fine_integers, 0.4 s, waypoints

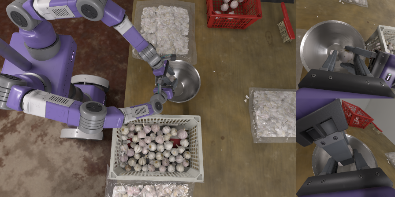R 664 22 162, 42 79 -44, 86 -19 48, 48. L 659 33 182, 58 -24 -78, -20 -97 15, 53. Camera 549 -369 1133, 0 28 -96, 100 5 1
66433,2181,16220,-16725,-18022,-14759,4847,65897,3267,18155,27725,-2141,9413,5311

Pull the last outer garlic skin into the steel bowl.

66423,2197,16244,-16719,-18021,-14763,4367,65908,3226,18067,27722,-2146,9419,4911
